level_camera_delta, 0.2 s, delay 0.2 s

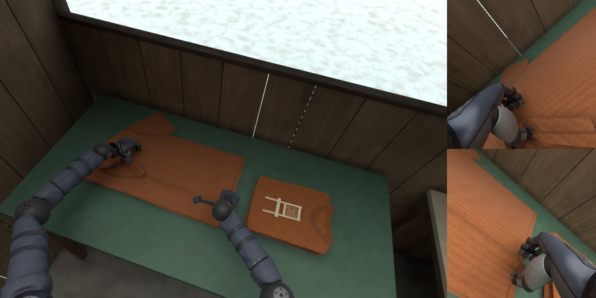R 75 1039 477, 0 100 0, 31 0 95, 38, tips 16 21 125, 21 73 125, 4 73 125, -13 74 122, -28 76 109. L -348 1053 730, 5 99 11, -38 12 -92, 47, tips 15 -16 124, 21 -78 125, 4 -78 125, -13 -78 121, -28 -80 109. Base. Camera 1078, 6 80 60, 100 -7 0

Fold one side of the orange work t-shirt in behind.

R501489501500500500501t500500500i500500500m500500500r500499500l500500500 L501497523509494497500t500500500i500500500r500500500l500500500 B500500500
